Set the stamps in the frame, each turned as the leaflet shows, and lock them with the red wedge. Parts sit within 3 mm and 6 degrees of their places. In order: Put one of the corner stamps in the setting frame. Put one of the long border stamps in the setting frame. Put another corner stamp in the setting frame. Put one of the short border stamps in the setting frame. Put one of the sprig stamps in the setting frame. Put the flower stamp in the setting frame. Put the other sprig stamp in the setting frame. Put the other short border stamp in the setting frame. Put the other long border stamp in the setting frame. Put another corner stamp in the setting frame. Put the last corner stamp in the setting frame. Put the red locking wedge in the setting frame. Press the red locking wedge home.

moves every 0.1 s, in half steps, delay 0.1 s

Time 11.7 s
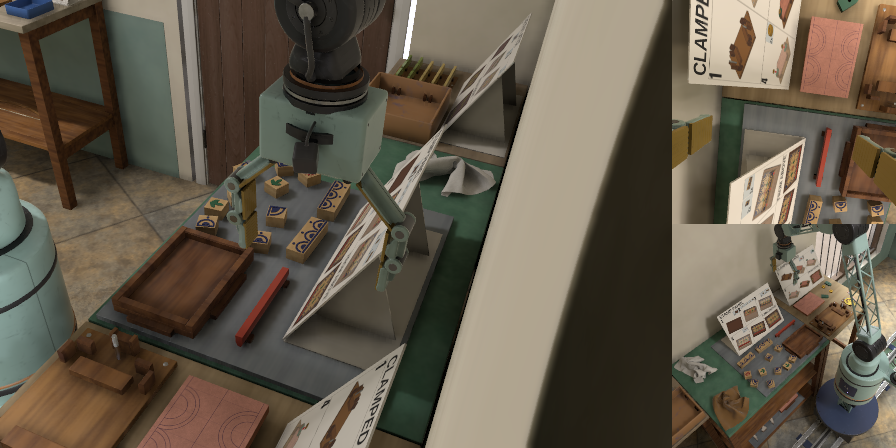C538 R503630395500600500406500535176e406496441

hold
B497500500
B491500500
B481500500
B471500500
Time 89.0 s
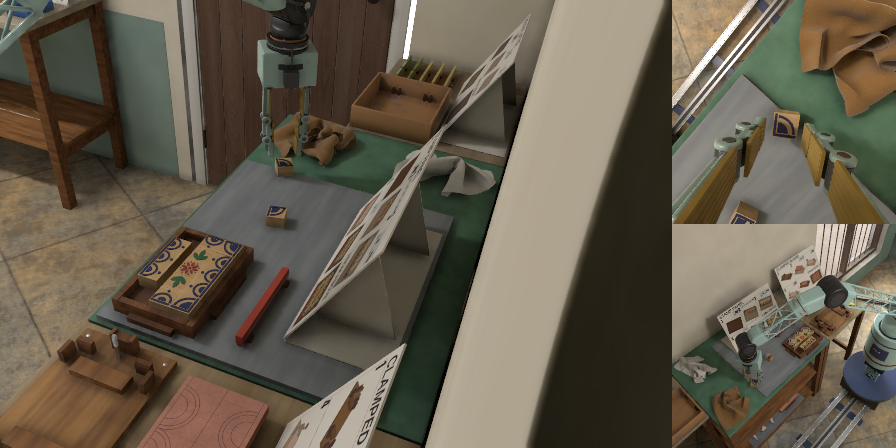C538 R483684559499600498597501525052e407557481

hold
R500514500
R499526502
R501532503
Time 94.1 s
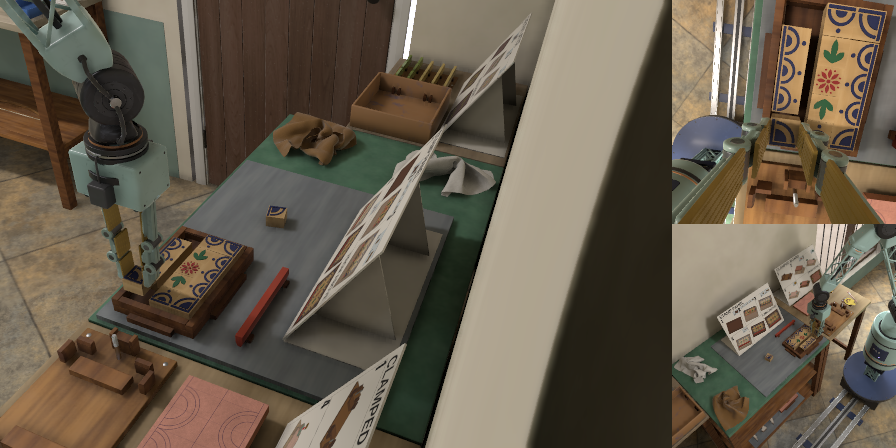C538 R427682443499600500594501465038e373497414

R496522498
R496516498
R496512498500500500510
R498506499500500500504
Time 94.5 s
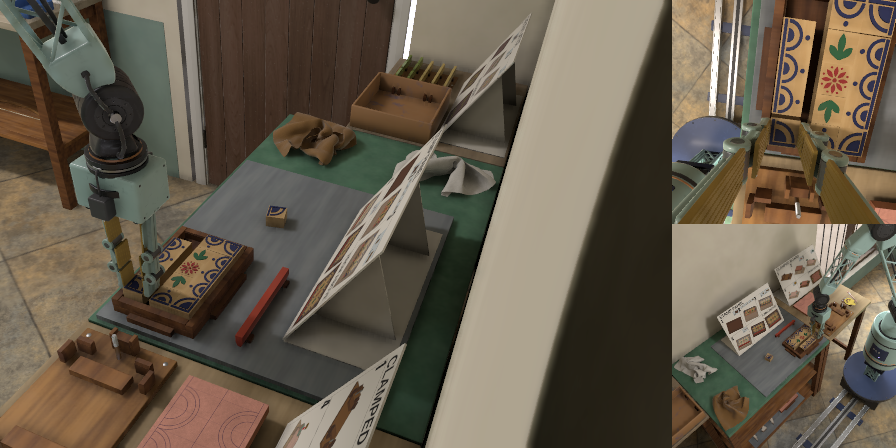C538 R427687443500600500594500465038e377499416

hold
hold
R501500498
hold
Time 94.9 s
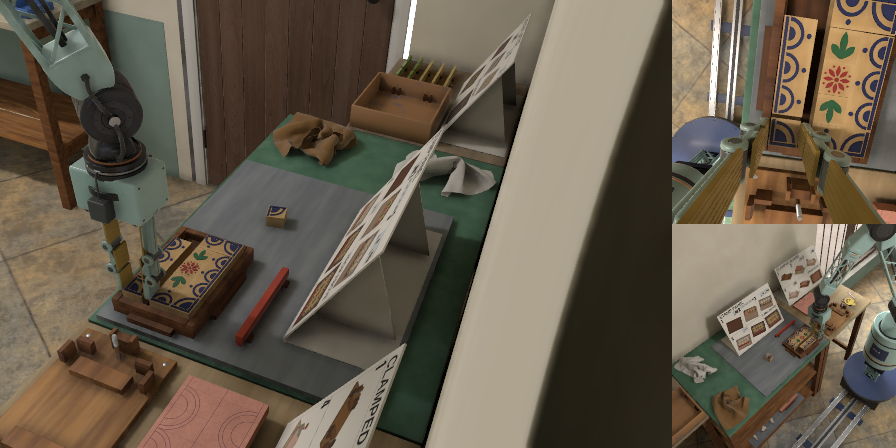C538 R427688442500600500594500465042e377499417

R500500500
hold
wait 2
R500490500
R501478503
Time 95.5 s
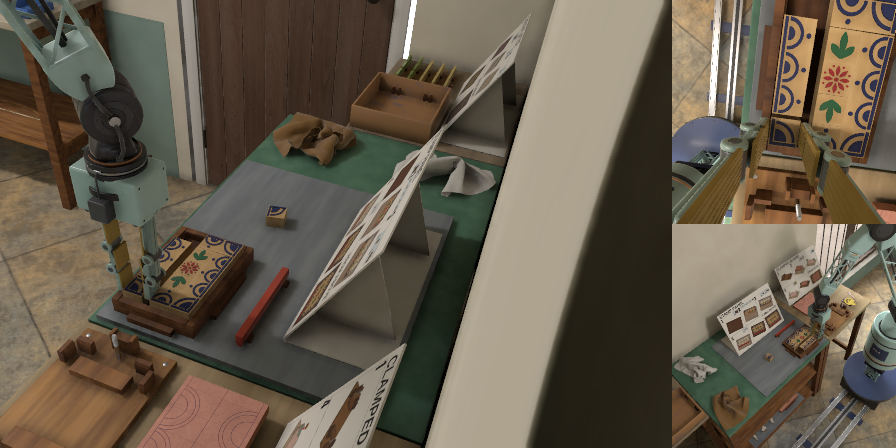C538 R427688442500600500594500465042e377499416

R513468516500498500500
R529468534500496500500
R551480559500494500500
R568492581500492500509
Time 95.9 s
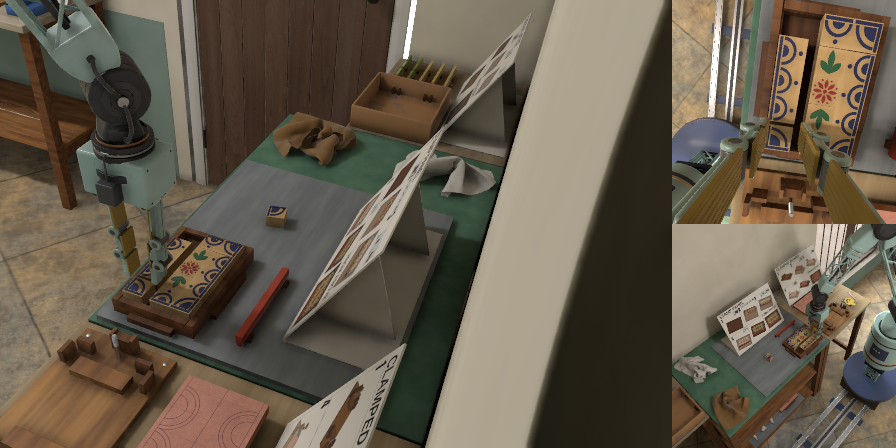C538 R431681447500600500594500467042e374497416

R581502595500490500500
R585502601500488500500
R586502600503488499500
R584504599503490497500
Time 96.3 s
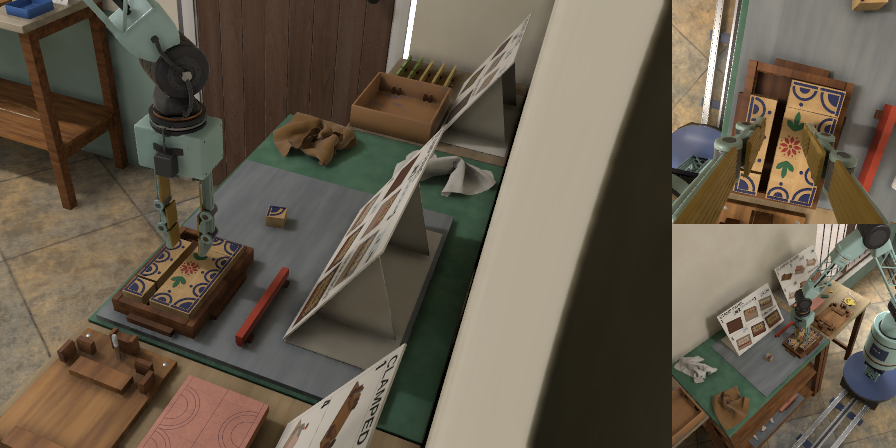C538 R447681467499600498597501474051e383504426

R584502599503490497500
R585502601503488497500
R585506601503488497500
R584508599504490495500
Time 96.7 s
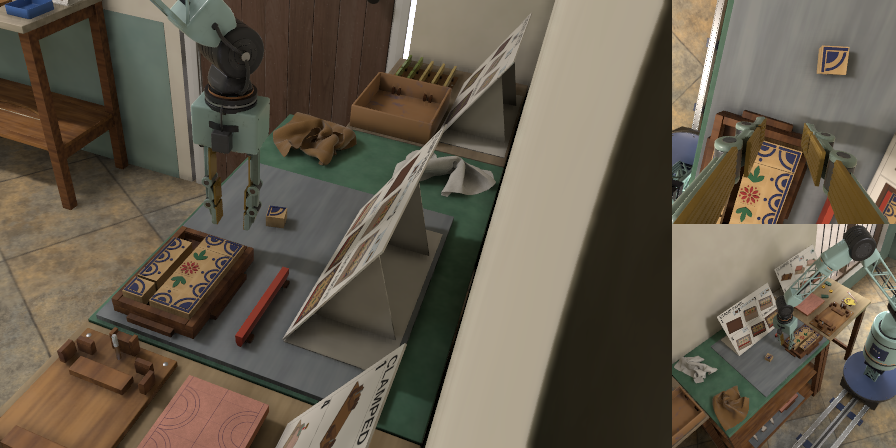C538 R465681488498600498598501482051e393515438

R580514593504490495500
R570516582504492495500
R548516555506494496500
R526510531
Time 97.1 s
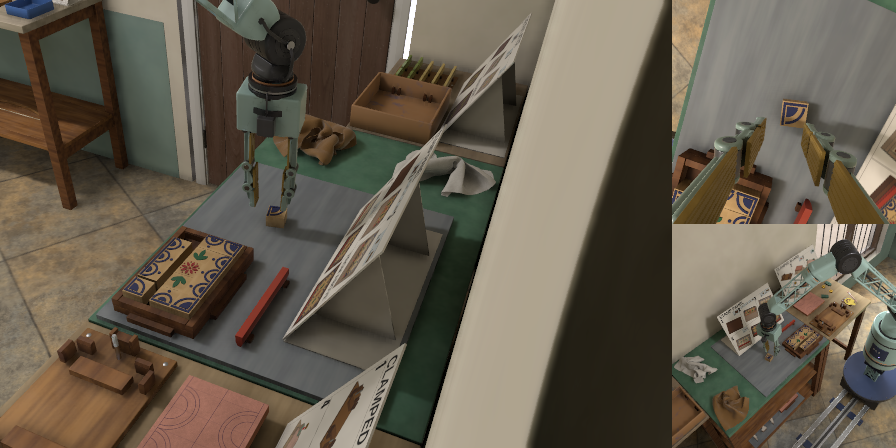C538 R480683506498600498599501488051e404528450

R511504511504498495500
R503502503
R500502500
hold
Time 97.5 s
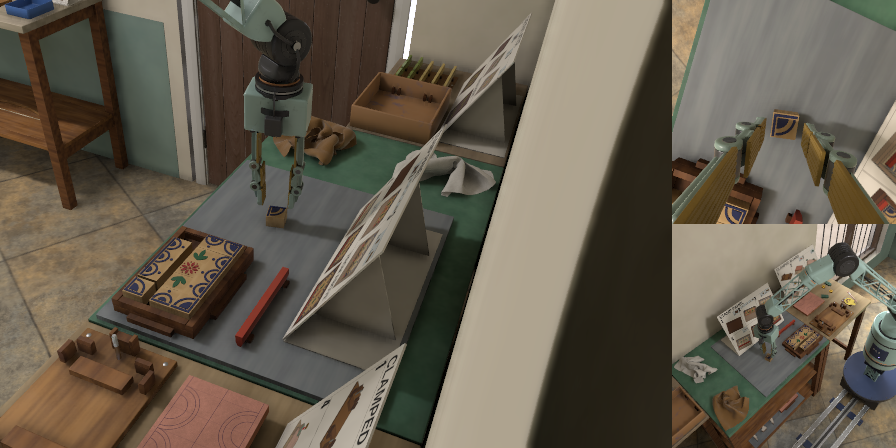C538 R482684509499600499599500490051e406531452

R502502501
R502512501
R502522501
R500530500
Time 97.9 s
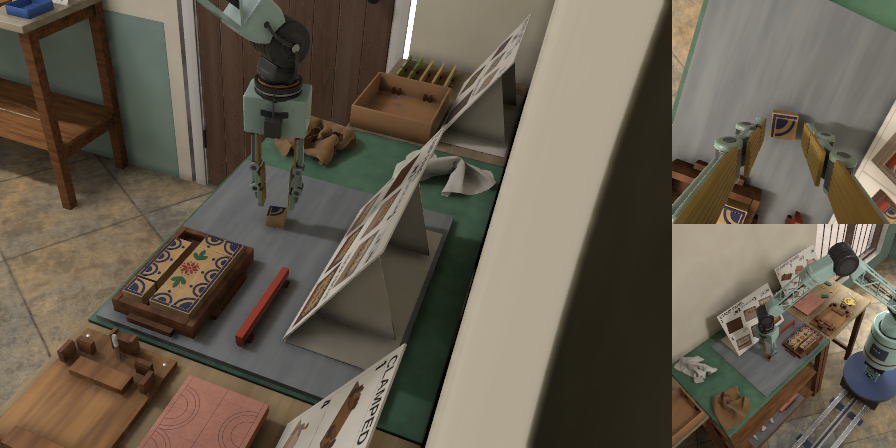C538 R483685509500600500599500490051e406531452

R500528500
R500522500
R500516500
R500508500
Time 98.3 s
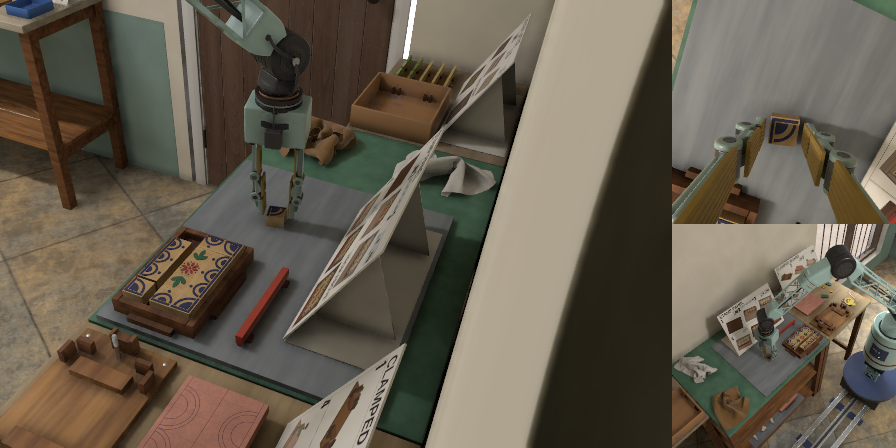C538 R483691509500600500599500490051e408534453

hold
hold
R500500500500500500476
hold
hold
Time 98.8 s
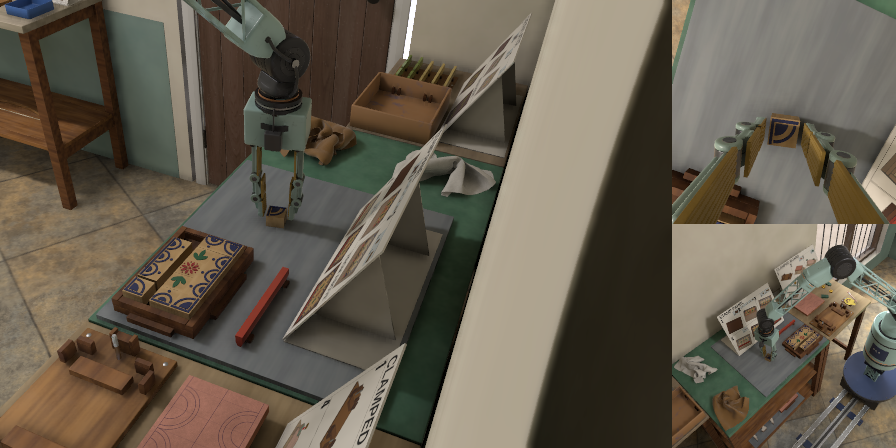C538 R483692509500600500599500490051e408534454

hold
hold
hold
hold
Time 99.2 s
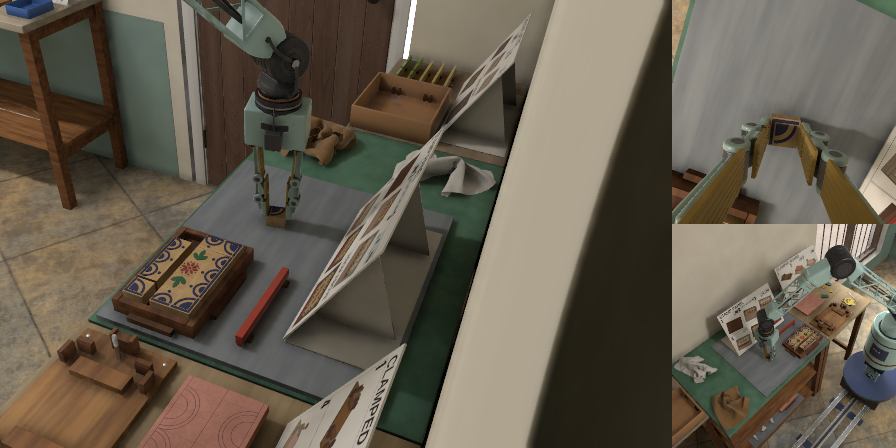C538 R483692509500600500599500490038e408534454

hold
R500488500
R498472499
R499446497
R495428496500502500500
R476436485499504502500
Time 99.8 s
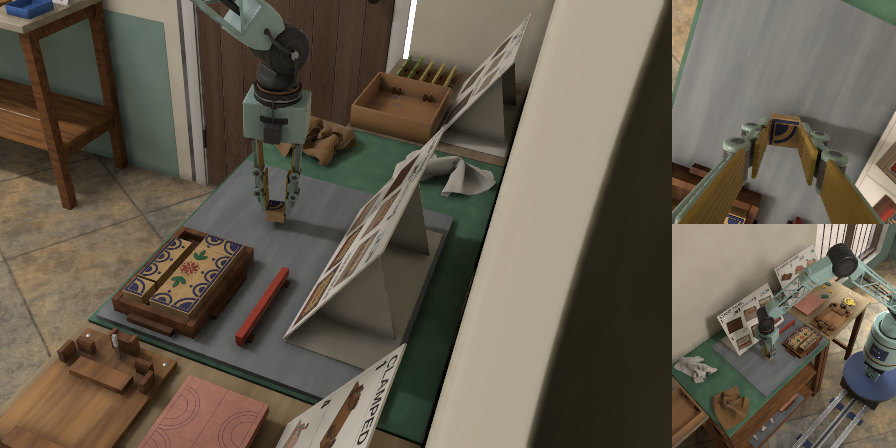C538 R482688509500600500599500490038e406531452

R453458471499508502500
R425484451499514502500
R404494435499518502500
R391498430499518502500
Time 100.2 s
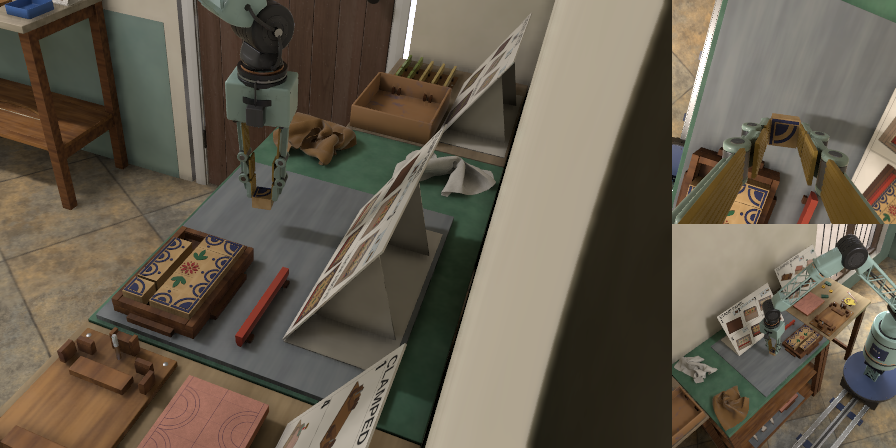C538 R473676503501600500599499483038e397521446

R391498430498518504500
R398500433496518505500
R410502440496516505500
R437502460496510505500
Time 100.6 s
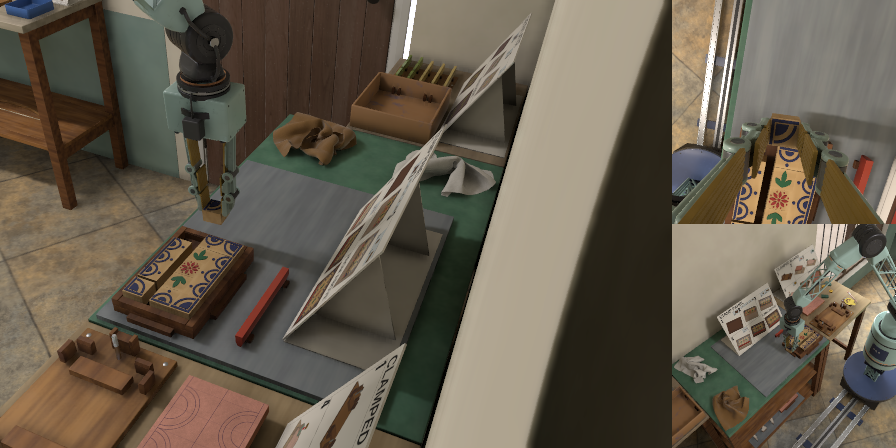C538 R451676488502600502595498470038e383508436

R466502479498504506500
R491502492
R501500498
hold
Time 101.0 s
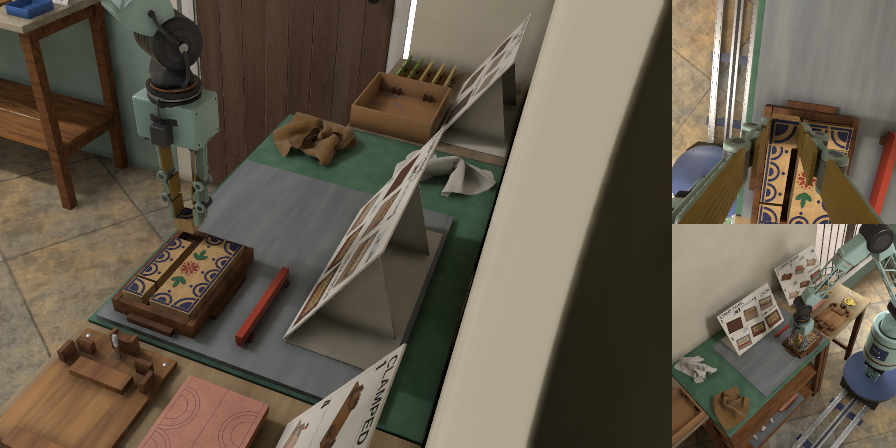C538 R442677482501600500594499466038e378505433

hold
R500516500
R498528499
R500530500
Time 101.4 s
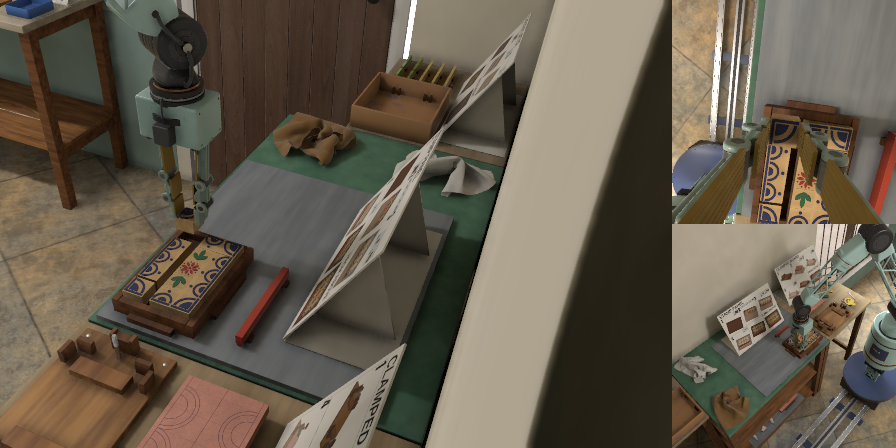C538 R442677482500600500594500466038e380505434

R499518497
R498510490
R495504485
R495500487
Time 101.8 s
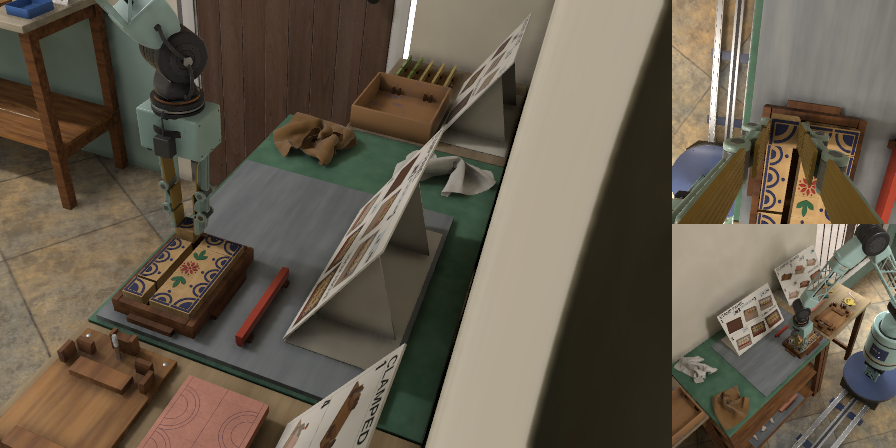C538 R442682481500600500594500466038e382507435

R495502491
R497508497
R500514500
R499520502
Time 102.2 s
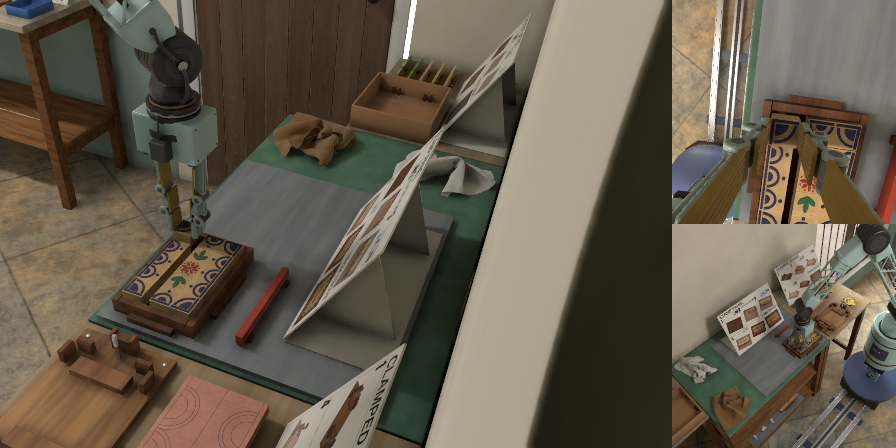C538 R441683479500600501594500466038e382507434

R498520504
R498516504
R499512502500502500510
R500506500500502500504
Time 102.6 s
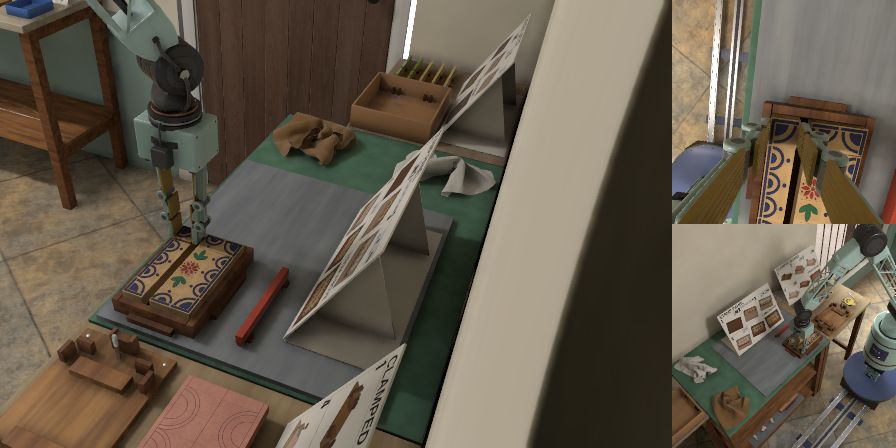C538 R441687480500600500594500466038e384509436

R500502500500500500500
hold
hold
hold
R500490500
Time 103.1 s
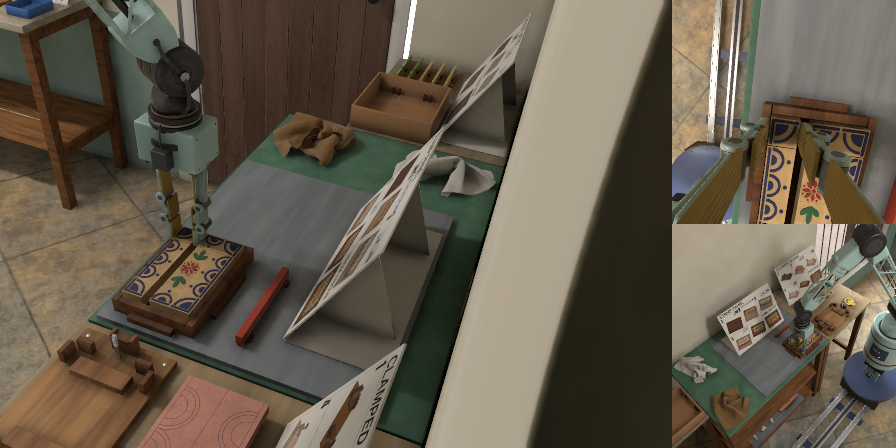C538 R441688480500600500594500465042e384509437

R503478497
R514468487
R531468474
R555478452
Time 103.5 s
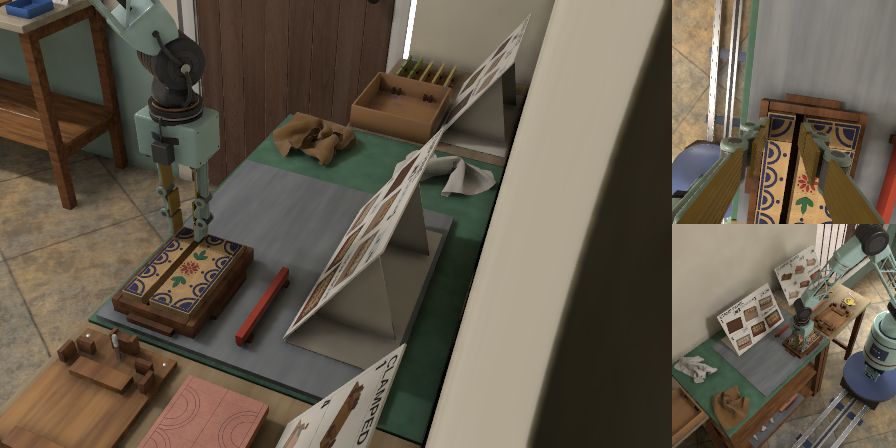C538 R442684479500600500594500465042e383507435

R575492432500500500487
R588502420
R589502418
R592502417
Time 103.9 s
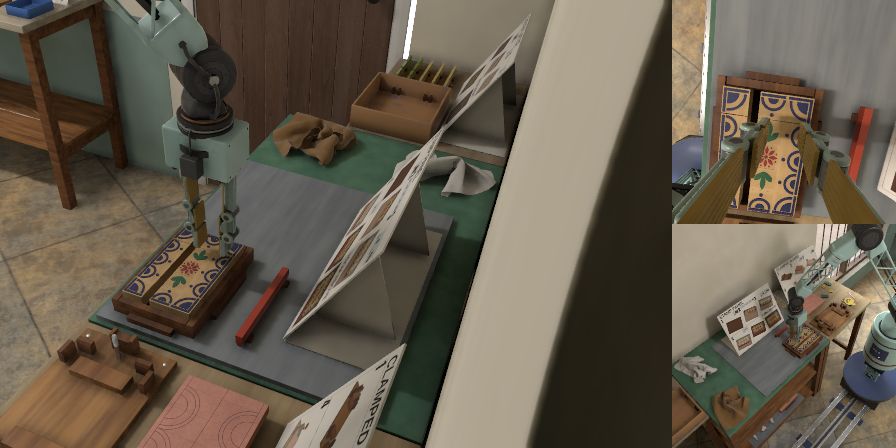C538 R458681464499600501594501466036e389508426

R591506419
R585512423
R575516432
R553514453
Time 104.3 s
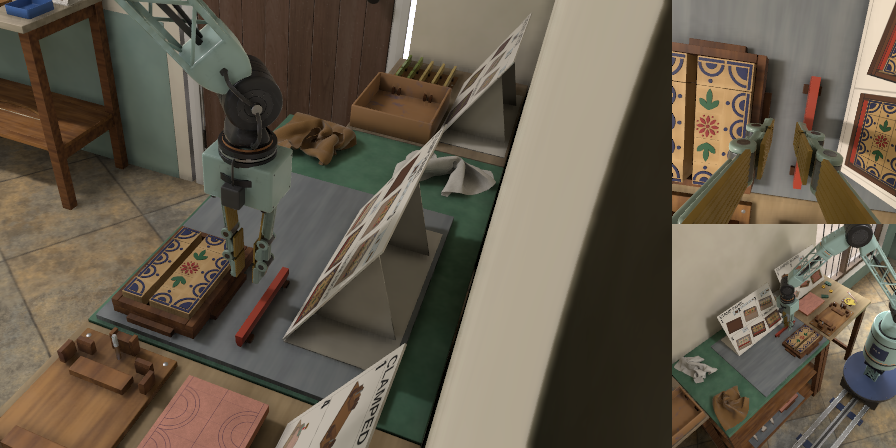C538 R477682448498600502594502466029e400512418

R529508473
R508504491
hold
R499500502
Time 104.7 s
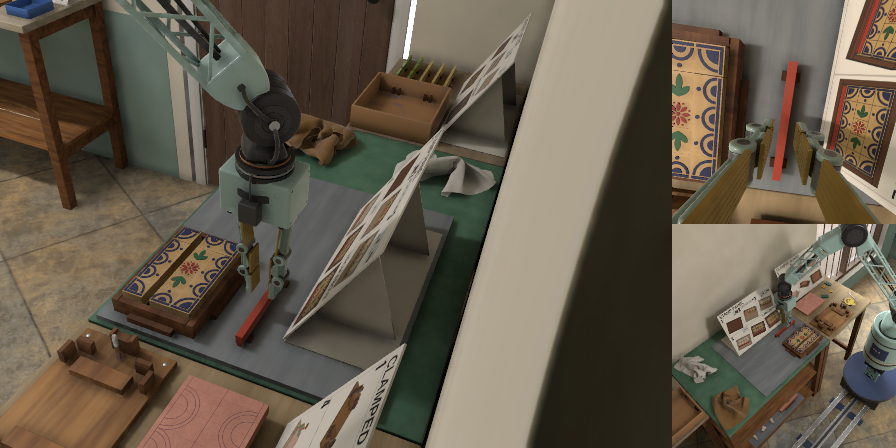C538 R482684442499600501594501465029e405515414

hold
R500502500
R502512501
R503524503
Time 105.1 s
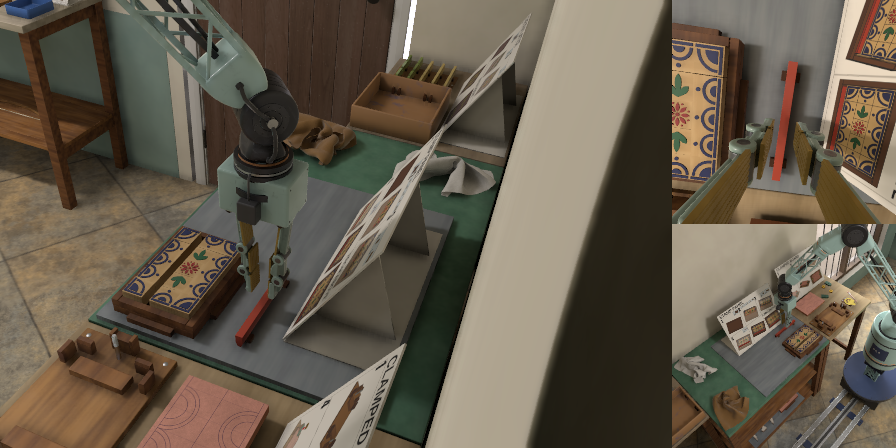C538 R482684443500600500594500465029e405515415

R501532503
R499530502
R500522500
R500518500
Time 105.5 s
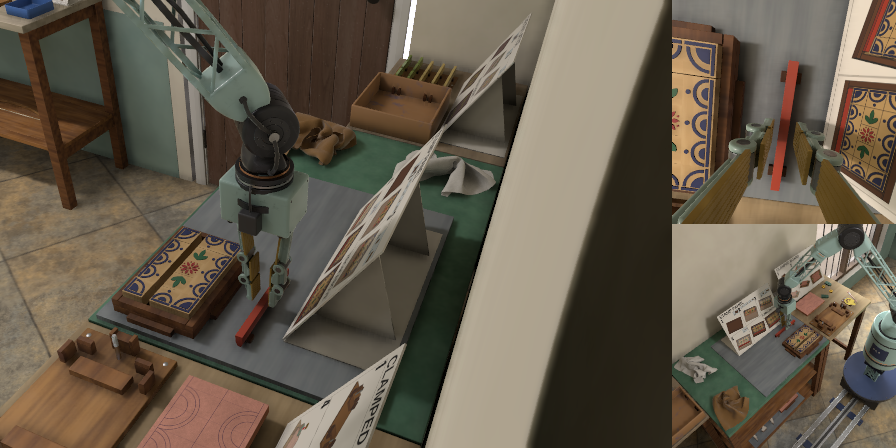C538 R482690443500600500594500465029e408517416

hold
hold
R500500500
R500500500500500500470
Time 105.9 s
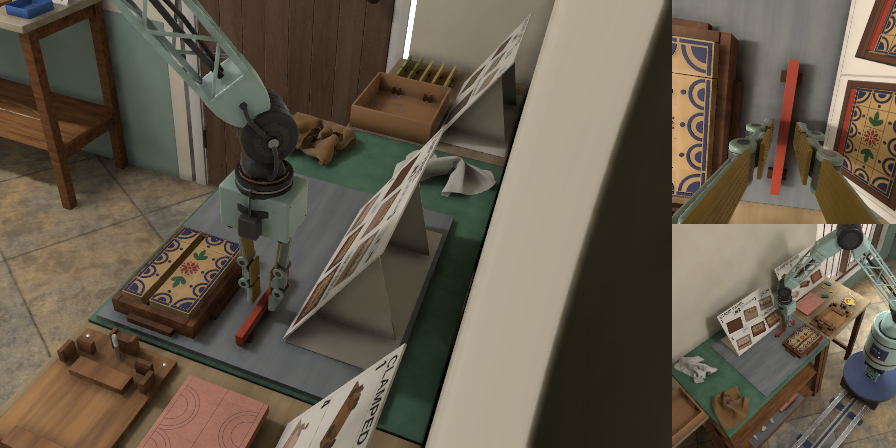C538 R482692443500600500594500465029e409518417

hold
hold
hold
hold
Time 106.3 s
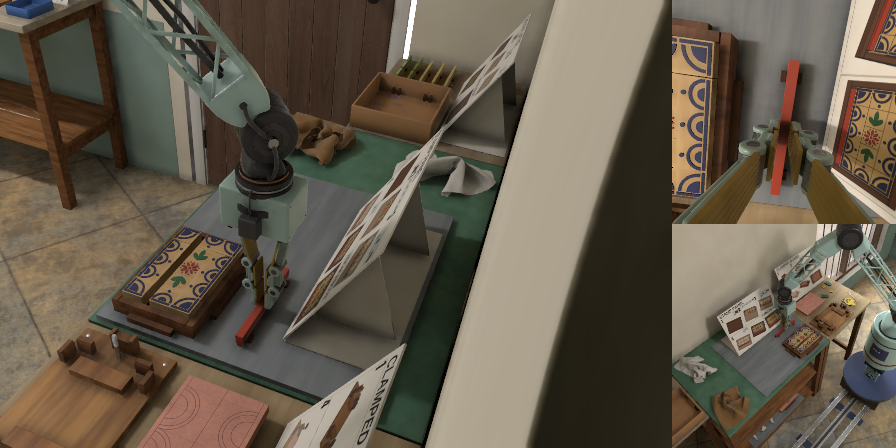C538 R482692443500600500594500465013e409518417

hold
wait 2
R500490500
R500474500
R498446499
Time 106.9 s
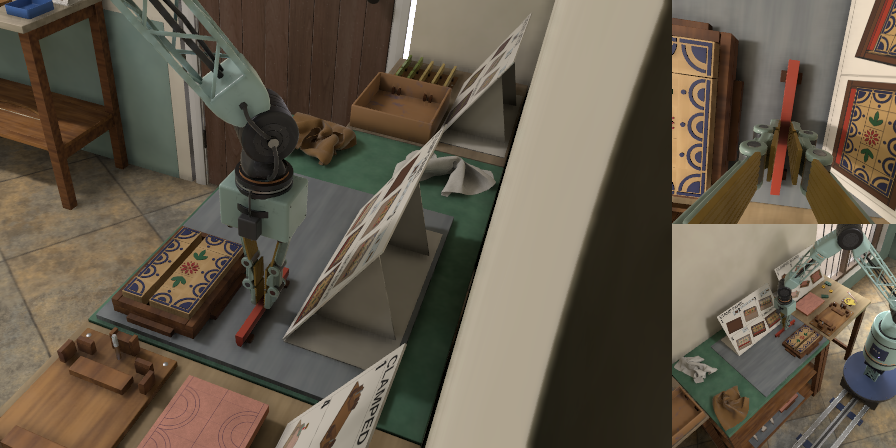C538 R482691443500600500594500465012e409518417

R495428502
R475434509
R451458518
R419484531
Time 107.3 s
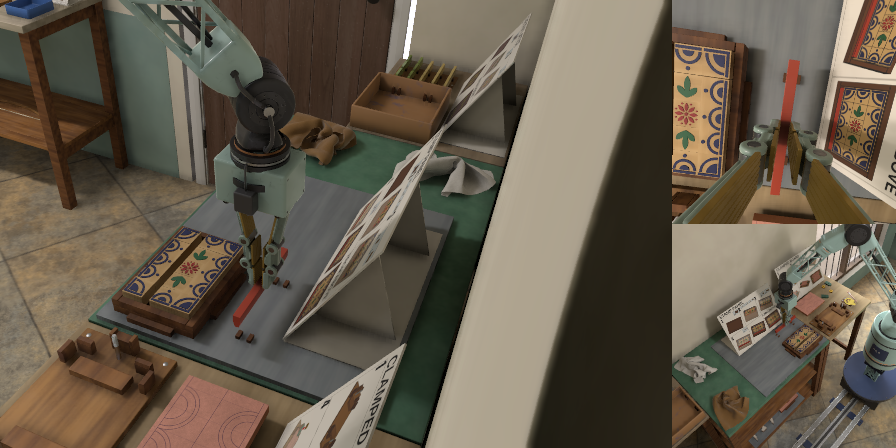C538 R482680443501600500594499465012e401511414

R396494540
R384500544
R381498545
R381500545
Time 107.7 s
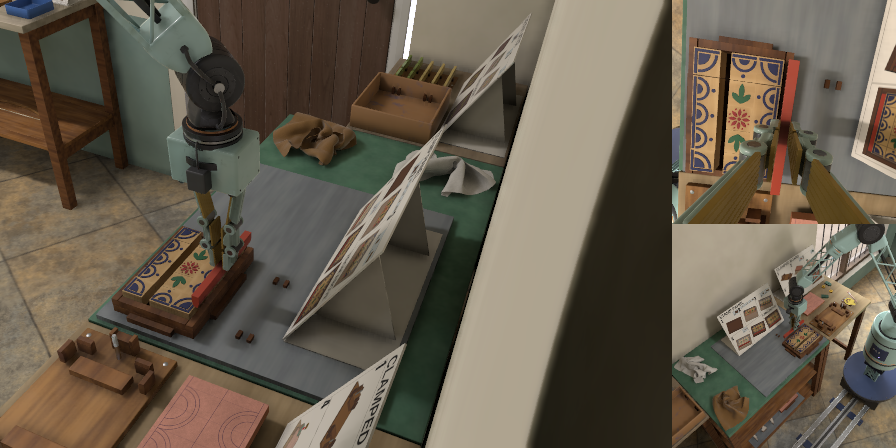C538 R460676451502600500594498465012e387504418

R382500543
R390502540
R403502535
R433502524
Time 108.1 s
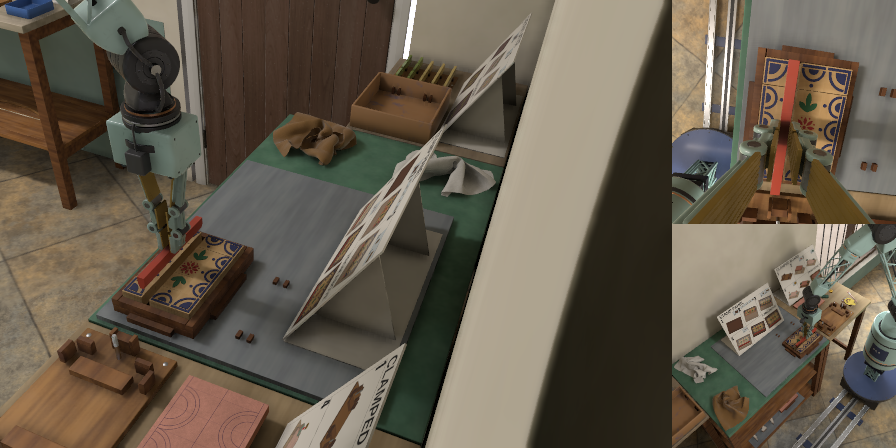C538 R436676460503600499594497465012e373499422

R464502513
R487502505
hold
hold
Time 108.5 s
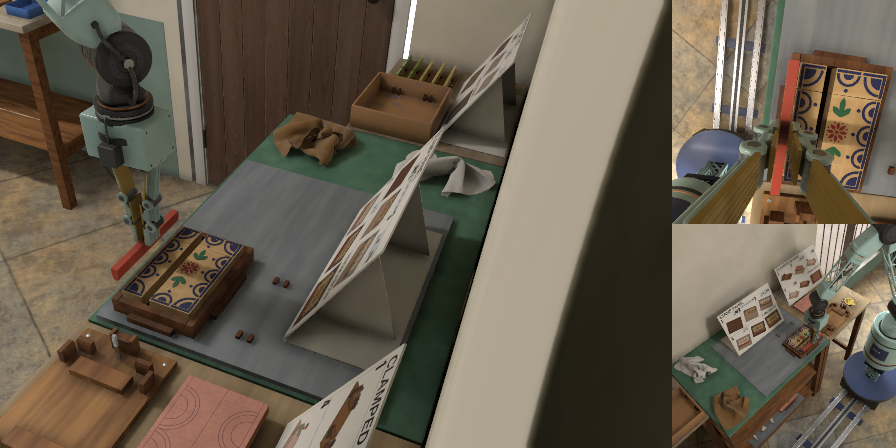C538 R426677464501600500594499466012e369497423

hold
R501514503
R501526503
R504530500
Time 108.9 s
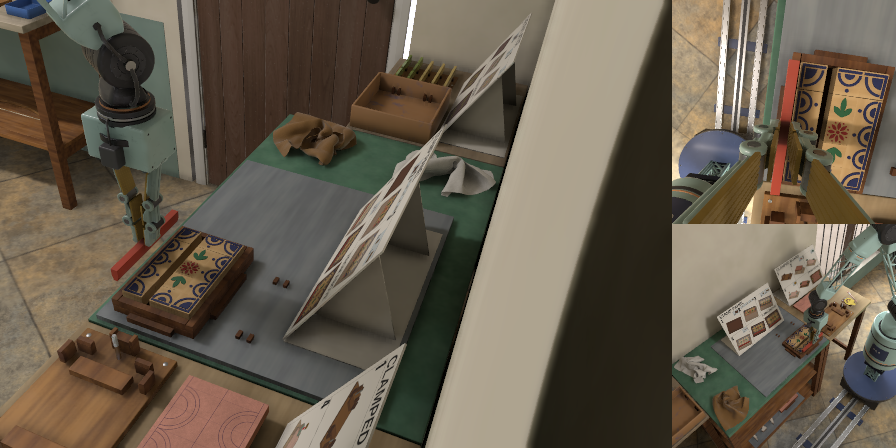C538 R426677464500600500594500465012e370498424

R506520496
R513510495
R516504494
R518502493
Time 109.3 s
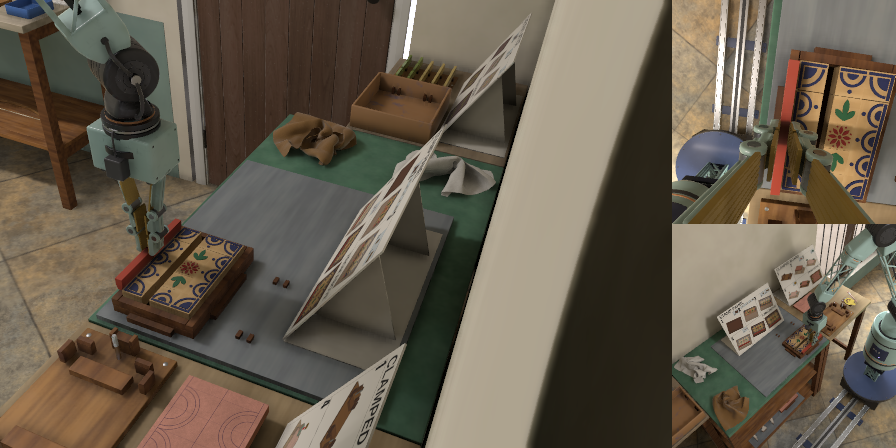C538 R428683463500600500594500465012e374500426

R516500494
R512502497
R505504498
R503510499
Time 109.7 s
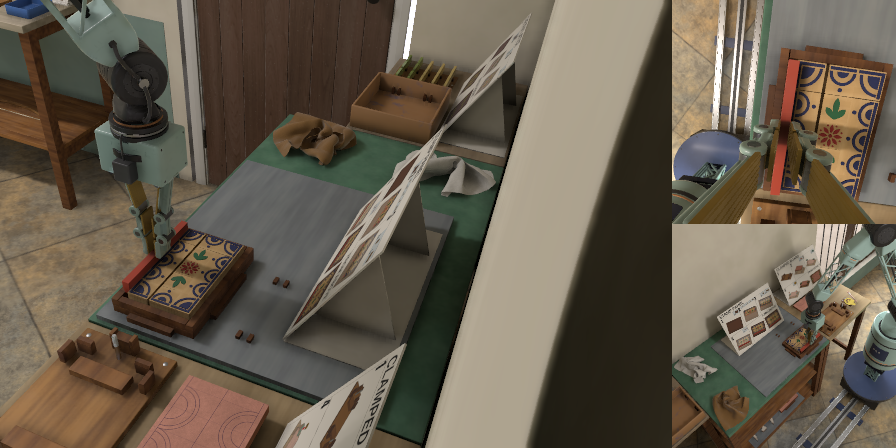C538 R431683462499600500594501465012e376501425

R498512499
R499512502
R499508502500500500510
R500504500500500500505
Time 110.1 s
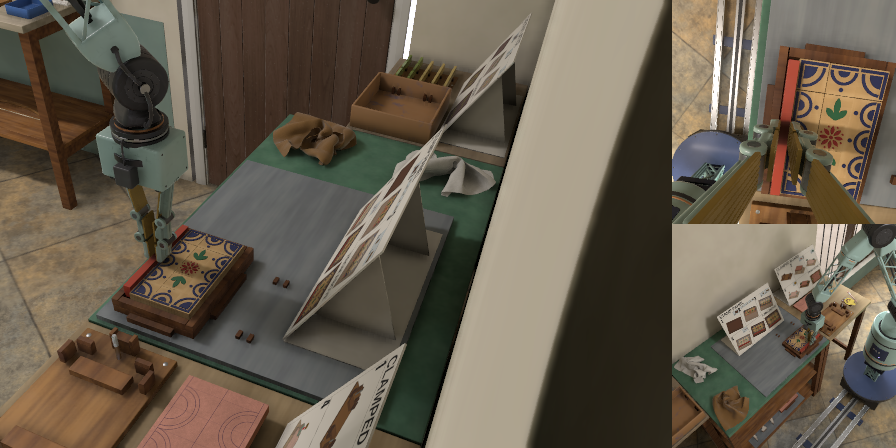C538 R431685462500600500594500465012e377502426

hold
hold
hold
hold
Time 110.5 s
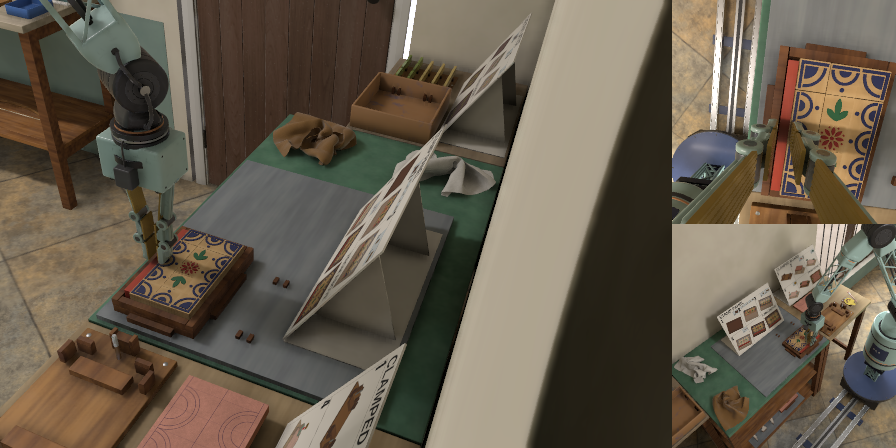C538 R431686462500600500594500465017e378502426

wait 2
R500494500
R497488501
R485490505
R476498510
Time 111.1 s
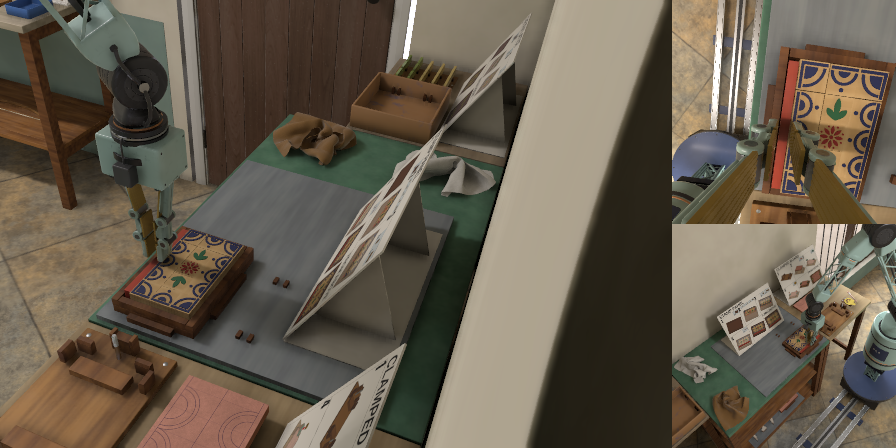C538 R430684462500600500594500465017e377501426

R479506508
R488512503
R496516500
R497514501
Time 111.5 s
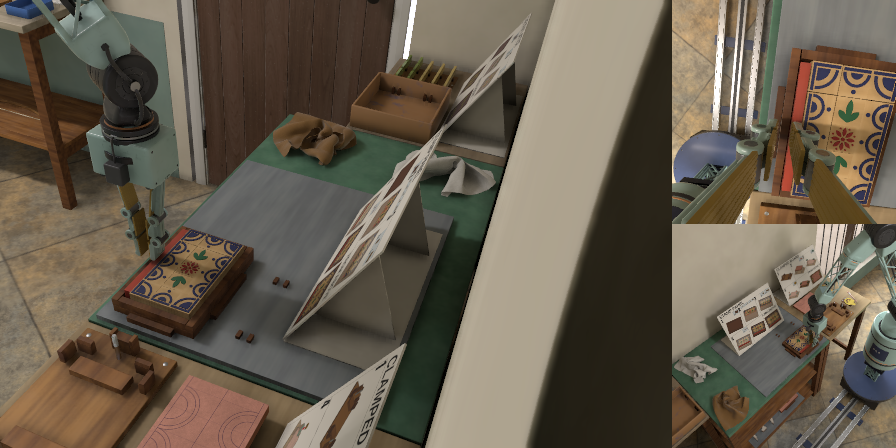C538 R427685464500600500594500465017e375501427

R500510500
hold
hold
R500494500
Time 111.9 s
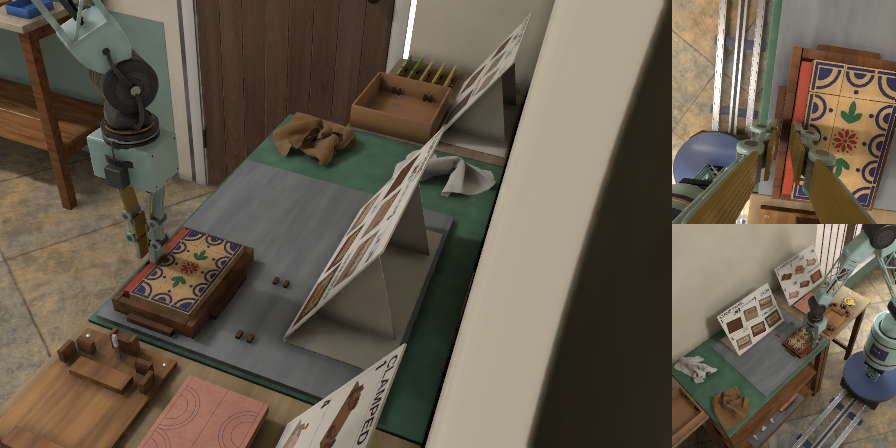C538 R427687464500600500594500465017e376502428

R500478500
R505446498
R512422497
R525410491
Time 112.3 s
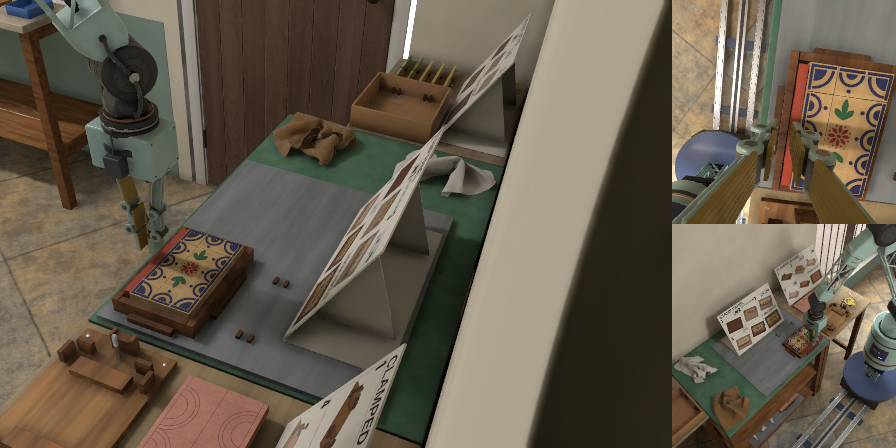C538 R427679463500600500594500465017e373499425

R537408485499500502540
R542414483499500502540
R541422485499500502540
R528452490498500499540
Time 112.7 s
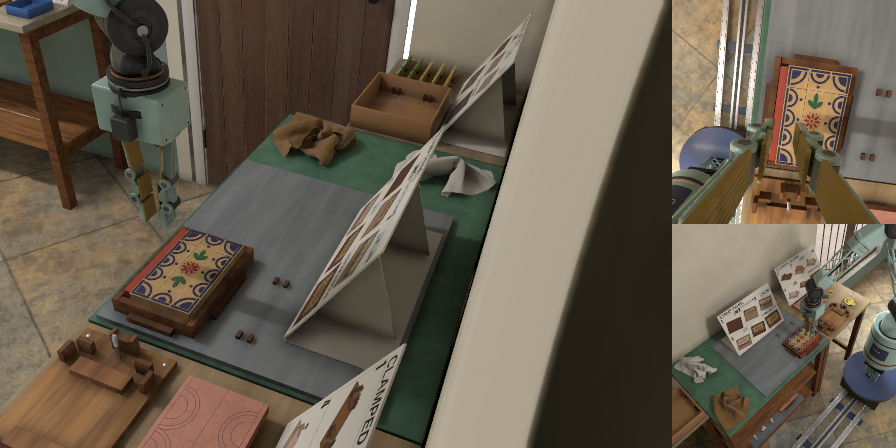C538 R435660461500600501594500466035e364494416

R518478494498500499540
R507494499498500499540
R504500500498500499539
R498500499
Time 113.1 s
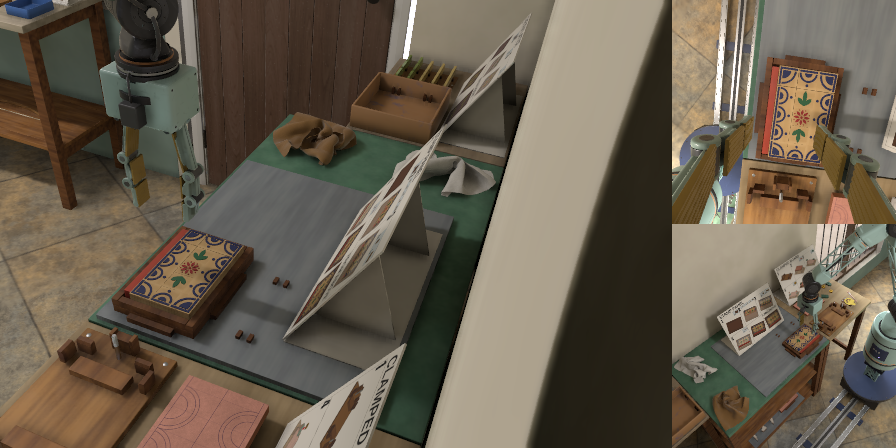C538 R438656460500600500594500466092e363493413

hold
hold
hold
hold
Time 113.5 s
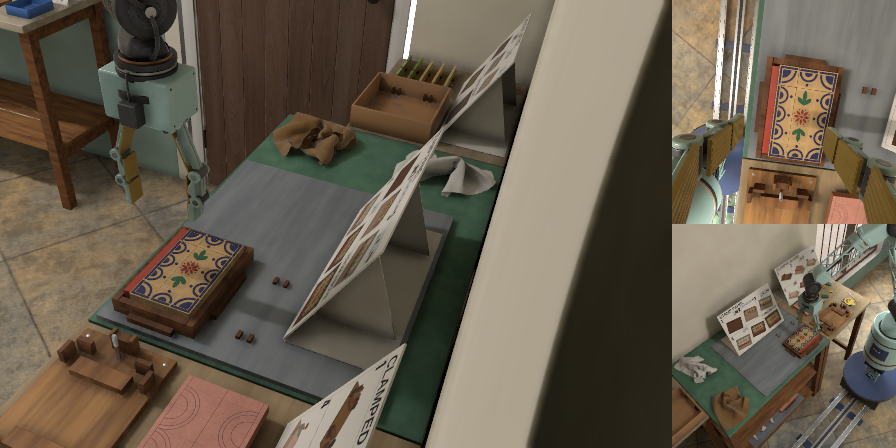C538 R438656460500600500594500466110e363493413

hold
hold
hold
hold
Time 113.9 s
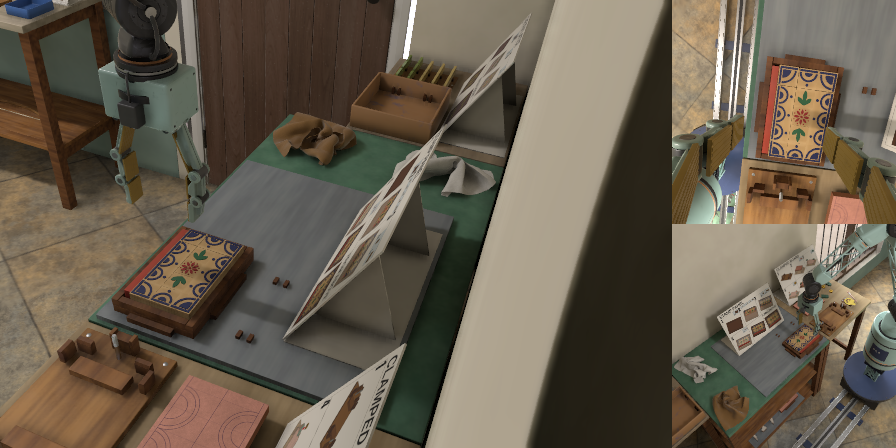C538 R438656460500600500594500466110e363493413

hold
hold
hold
hold
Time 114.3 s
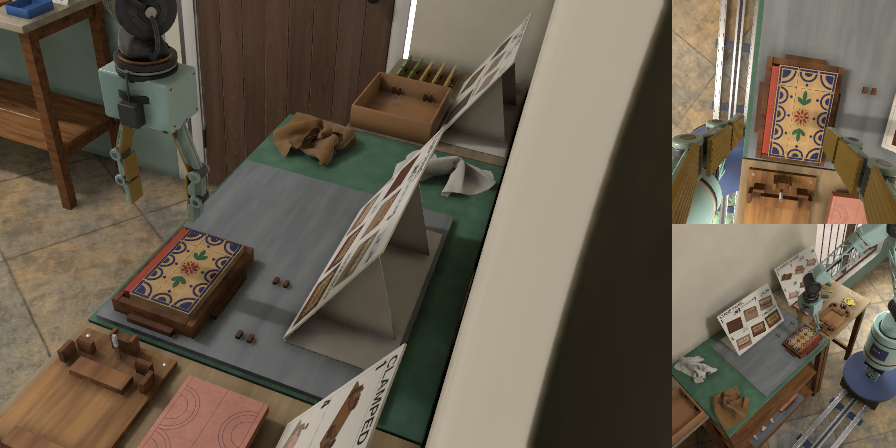C538 R438656460500600500594500466110e363493413

done
